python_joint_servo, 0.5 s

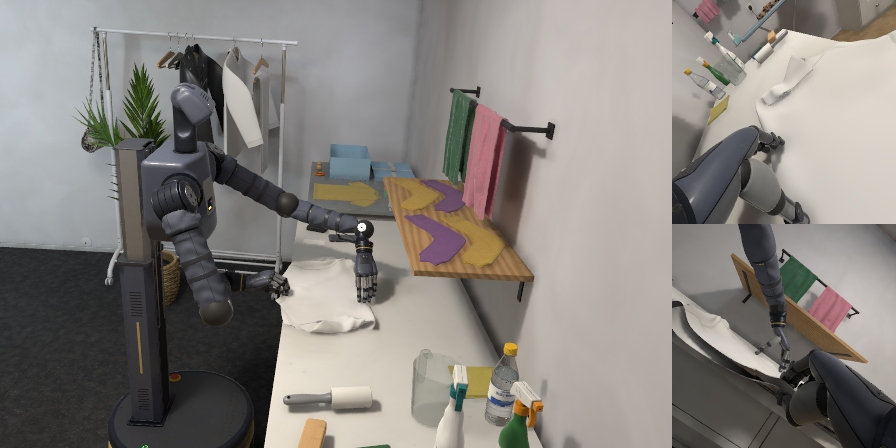R joints 26 20 -104 107 -65 -94 97, 367 -2 115, 75 7 -66, 65 7 75, 0, tips 18 47 119, 21 62 125, 4 60 125, -13 59 122, -28 58 109. L joints 57 9 -51 43 80 -69 -69, 634 19 123, 1 0 -100, -7 100 0, 96, tips 15 10 124, 21 -101 126, 4 -105 125, -13 -105 122, -28 -103 103. Torso joints 689. Base. Camera 495 -1775 1042, 2 94 -35, 100 0 6
right.servo_j([0.447, 0.351, -1.808, 1.860, -1.128, -1.644, 1.699])
right.gripper.move(0.000)
right.move_thumb(0.018, 0.047, 0.119)
right.move_index(0.021, 0.062, 0.125)
right.move_middle(0.004, 0.060, 0.125)
right.move_ring(-0.013, 0.059, 0.122)
right.move_little(-0.028, 0.058, 0.109)
left.servo_j([1.001, 0.155, -0.886, 0.756, 1.401, -1.210, -1.210])
left.gripper.move(0.096)
left.move_thumb(0.015, 0.010, 0.124)
left.move_index(0.021, -0.101, 0.126)
left.move_middle(0.004, -0.105, 0.125)
left.move_ring(-0.013, -0.105, 0.122)
left.move_little(-0.028, -0.103, 0.103)
torso.move(0.689)
base.move(0.000, 0.000, 0.000)

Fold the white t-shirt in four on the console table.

right.servo_j([0.449, 0.352, -1.803, 1.866, -1.121, -1.642, 1.694])
right.move_thumb(0.022, 0.075, 0.101)
right.move_index(0.020, 0.035, 0.114)
right.move_middle(0.005, 0.046, 0.119)
right.move_ring(-0.012, 0.054, 0.121)
right.move_little(-0.028, 0.056, 0.109)
left.servo_j([1.001, 0.145, -0.886, 0.732, 1.400, -1.205, -1.224])
left.move_index(0.021, -0.107, 0.124)
left.move_middle(0.004, -0.104, 0.125)
left.move_little(-0.028, -0.104, 0.103)
